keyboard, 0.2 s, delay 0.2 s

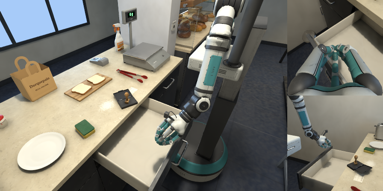R 73 626 453, -69 65 -31, 29 64 71, 9, tips 0 -12 147, 11 -3 148, 7 10 147, -8 11 147, -11 -3 147. Camera 847, 0 62 78, 100 0 0

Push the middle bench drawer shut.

> d18 f12 s43 i2 q4 l1 x9 thumb 0 2 -1 index -2 1 -1 middle -2 -3 -1 ring 2 -3 -1 little 1 0 -1
